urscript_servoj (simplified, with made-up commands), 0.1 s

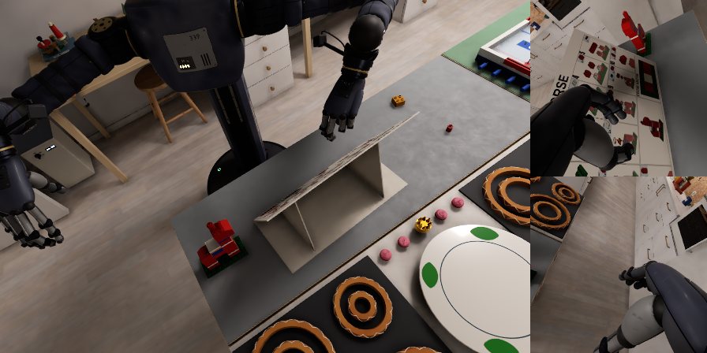R joints 85 44 -53 92 -111 91 -154, 610 -226 335, 0 0 -100, 97 25 0, 96, tips 15 -12 123, 21 106 124, 4 106 125, -13 107 122, -28 104 102. L joints 103 103 -95 128 100 -61 -11, 378 363 206, 0 -2 -100, -82 58 -1, 35, tips 15 -22 124, 24 -72 125, 7 -72 126, -10 -40 66, -21 -39 60. Torso joints 668. Base. Camera 893 267 796, -55 -12 -83, 4 98 -17
right: servoj([1.4907, 0.7616, -0.9319, 1.6060, -1.9392, 1.5878, -2.6875])
right: rq_move(0)
right: set_thumb([0.015, -0.012, 0.123])
right: set_index([0.021, 0.106, 0.124])
right: set_middle([0.004, 0.106, 0.125])
right: set_ring([-0.013, 0.107, 0.122])
right: set_little([-0.028, 0.104, 0.102])
left: servoj([1.8054, 1.8053, -1.6538, 2.2378, 1.7509, -1.0720, -0.1972])
left: rq_move(161)
left: set_thumb([0.015, -0.022, 0.124])
left: set_index([0.024, -0.072, 0.125])
left: set_middle([0.007, -0.072, 0.126])
left: set_ring([-0.010, -0.040, 0.066])
left: set_little([-0.021, -0.039, 0.060])
set_torso([0.668])
set_base([0.000, 0.000, 0.0000])

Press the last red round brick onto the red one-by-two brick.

right: servoj([1.4880, 0.7627, -0.9329, 1.6070, -1.9410, 1.5849, -2.6876])
left: servoj([1.8245, 1.9546, -1.6466, 2.2255, 1.7895, -1.1332, -0.2983])
left: rq_move(162)
left: set_index([0.024, -0.071, 0.125])
left: set_little([-0.021, -0.039, 0.059])
set_torso([0.669])
set_base([0.000, 0.000, -0.0004])
